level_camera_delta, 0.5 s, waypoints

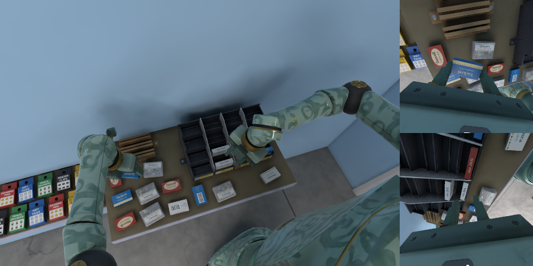R 127 748 326, -28 96 2, 68 21 -70, 32. L -207 784 286, 18 98 8, 98 -17 -10, 63. Base. Camera 869, 2 87 48, 100 -3 0

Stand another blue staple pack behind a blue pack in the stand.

R415438445548409550500 L626450486467384447497 B500500500
